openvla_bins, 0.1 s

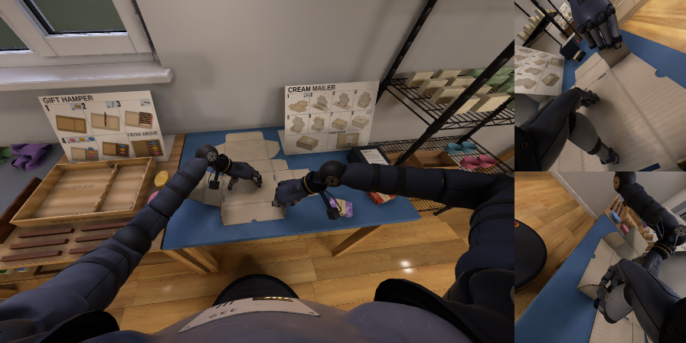R 97 122 619, -2 50 87, -100 6 -6, 0, tips 17 41 106, 19 56 108, 6 43 71, -10 40 66, -21 39 59. L -50 63 708, 3 60 80, -99 13 -5, 96, tips 15 15 121, 21 -106 124, 4 -107 125, -13 -107 121, -29 -104 102. Base. Head -5 52. Camera 609, 0 -62 -79

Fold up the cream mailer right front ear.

128 126 128 128 128 128 1 129 131 126 129 126 125 128 127 127 128 128 128 129 128 127 128 128 128 128 128 128 243 128 128 128 128 128 128 128 128 128 128 128 128 128 128 128 128 128 128 128 128
